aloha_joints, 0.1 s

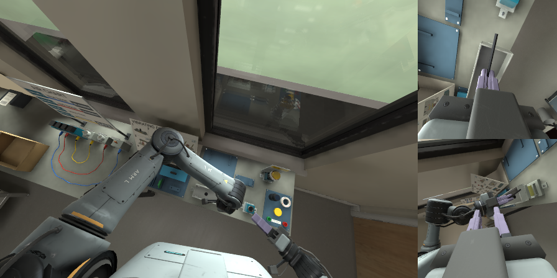R joints 8 84 -112 132 46 20 109, 145 -198 311, 58 74 -34, -21 -26 -94, 30. L joints 65 -10 -120 98 -69 -28 108, 194 -65 165, 1 0 -100, -100 2 -1, 4. Torso joints 666. Base. Head 8 69. Camera 215 8 967, 36 5 -93, 14 -99 0
[1.137, -0.168, -2.092, 1.716, -1.199, -0.493, 1.887, 0.05, 0.143, 1.471, -1.951, 2.301, 0.795, 0.353, 1.901, 0.32, 0.666, 0.000, 0.000, 0.000, 0.141, 1.201]

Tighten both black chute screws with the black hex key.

[1.137, -0.160, -2.070, 1.727, -1.219, -0.488, 1.941, 0.00, 0.143, 1.471, -1.951, 2.300, 0.795, 0.354, 1.902, 0.32, 0.666, 0.000, 0.000, 0.000, 0.140, 1.201]
